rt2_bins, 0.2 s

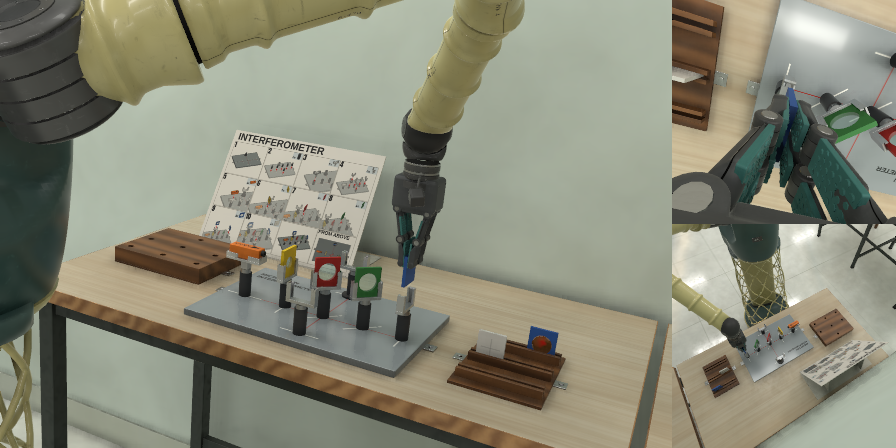R 750 -254 168, 0 0 -100, -24 97 0, 5. Base. Camera -358 -963 590, 75 60 -28, 64 -76 9

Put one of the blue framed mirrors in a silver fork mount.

0 128 128 120 128 128 129 255 128 128 128
